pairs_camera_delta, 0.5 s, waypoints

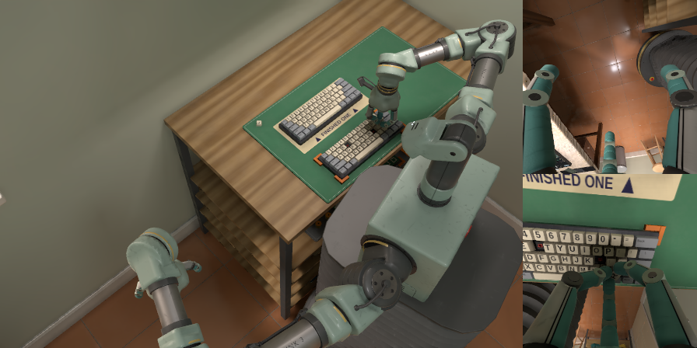R 372 -169 1655, 4 54 84, 96 -25 11, 7, tips 0 -5 145, 14 7 146, -13 6 146. L -196 276 1187, 4 54 84, 57 -70 43, 142, tips 0 82 147, 71 -41 147, -71 -41 147. Base. Camera 1386, -4 -54 -84

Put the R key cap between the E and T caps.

R: position x=-81 y=+38 z=-19 rotation rx=+1.9 ry=+25.8 rz=+41.1 grip=-7 thumb thumb_x=+0 thumb_y=+2 thumb_z=-1 index index_x=-8 index_y=-2 index_z=-3 middle middle_x=+8 middle_y=-2 middle_z=-3 | L: position x=+0 y=+0 z=+0 | base forward=+0 left=+0 turn_left=+0.0
